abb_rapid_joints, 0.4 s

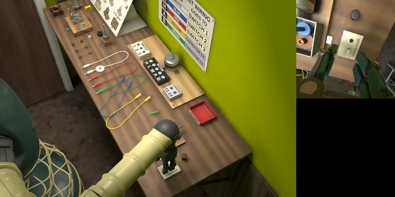R joints 147 54 35 106 -62 -79 24, 680 -391 75, 0 1 -100, 18 -98 -1, 48. Torso joints 400. Camera 473 -914 1246, 17 57 -80, 95 -31 -2
MoveAbsJ [146.8,54.3,35.5,106.3,-62.1,-79.3,23.7], vmax, fine, tool0;
g_MoveTo 47.7;
Set_torso [400.2];

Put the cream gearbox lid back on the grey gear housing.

MoveAbsJ [146.3,55.0,35.1,106.6,-63.3,-78.9,23.5], vmax, fine, tool0;
